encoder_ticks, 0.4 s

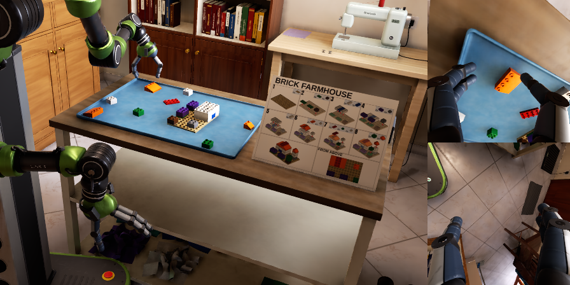R joints 2 -33 129 0 -105 0, 307 -226 2, 52 -2 -86, 86 -3 52, 126, tips 0 -75 146, 12 74 147, -12 74 147. L joints 87 31 68 40 -93 101, 181 796 61, 0 0 -100, 100 6 0, 76, tips 0 47 145, 12 -46 147, -12 -46 147. Torso joints 604. Base. Camera 540 -1130 817, -2 87 -49, 100 6 7
2066,1673,3515,2048,855,2051,126,0,-75,146,12,74,147,-12,74,147,3039,2404,2826,2504,987,3201,76,0,47,145,12,-46,147,-12,-46,147,604,0,0,2048

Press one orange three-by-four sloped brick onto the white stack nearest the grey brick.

2066,1673,3515,2048,855,2050,126,0,-75,146,12,74,147,-12,74,147,3031,2373,2887,2486,1029,3301,76,0,47,145,12,-46,147,-12,-46,147,604,0,0,2048
